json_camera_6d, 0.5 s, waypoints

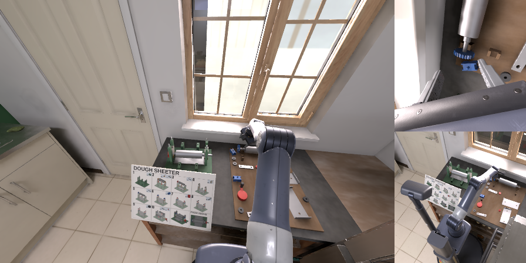R 333 71 945, -1 46 89, 35 83 -43, 67. Base. Camera 798, 0 -79 -61
{"arm": {"position": [0.333, 0.071, 0.945], "rotation": [0.936, -0.308, 0.173, 0.353, 0.831, -0.429], "gripper": 0.067}, "base": [0.000, 0.000, 0.000]}

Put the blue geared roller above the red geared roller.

{"arm": {"position": [0.470, 0.120, 0.966], "rotation": [0.987, 0.101, -0.122, -0.137, 0.931, -0.340], "gripper": 0.067}, "base": [0.000, 0.000, 0.000]}
